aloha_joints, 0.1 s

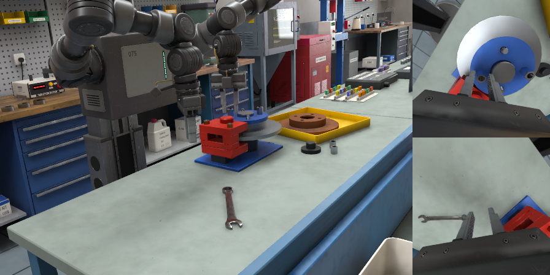R joints 117 23 -111 117 -70 18 130, 460 -160 142, 0 0 -100, -79 61 0, 32. L joints 120 17 -105 128 -67 19 140, 393 110 155, -1 0 -100, 88 48 -1, 28. Torso joints 711. Base. Camera 1210 -950 459, -63 72 -29, 76 64 -7
[2.088, 0.289, -1.840, 2.239, -1.169, 0.323, 2.447, 0.26, 2.048, 0.402, -1.938, 2.051, -1.217, 0.314, 2.275, 0.29, 0.711, 0.000, 0.000, 0.000]

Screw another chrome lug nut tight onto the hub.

[2.089, 0.289, -1.839, 2.246, -1.169, 0.314, 2.453, 0.09, 2.048, 0.401, -1.938, 2.051, -1.217, 0.314, 2.276, 0.29, 0.711, 0.000, 0.000, 0.000]
